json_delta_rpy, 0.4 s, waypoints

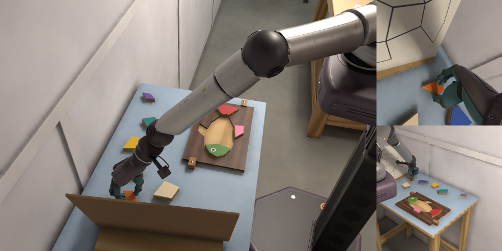R 582 438 22, 0 0 -100, 70 71 0, 23, tips 15 28 124, 23 67 125, 6 66 125, -10 40 61, -21 40 55. Base. Camera 204 923 909, 26 -66 -71, -92 -38 1

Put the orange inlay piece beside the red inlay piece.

{"arm": {"position": {"x": -0.8, "y": -1.3, "z": 20.3}, "rotation": {"roll": 0.2, "pitch": 0.1, "yaw": -0.3}, "grip": 0.09, "thumb": {"thumb_x": 1.0, "thumb_y": 15.0, "thumb_z": -4.0}, "index": {"index_x": -1.0, "index_y": -7.7, "index_z": -2.0}, "middle": {"middle_x": -0.3, "middle_y": -7.5, "middle_z": -2.4}, "ring": {"ring_x": 0.0, "ring_y": 0.5, "ring_z": -3.5}, "little": {"little_x": -0.1, "little_y": 0.0, "little_z": -2.3}}, "base": {"forward": 0.0, "left": -0.1, "turn_left": 0.0}}
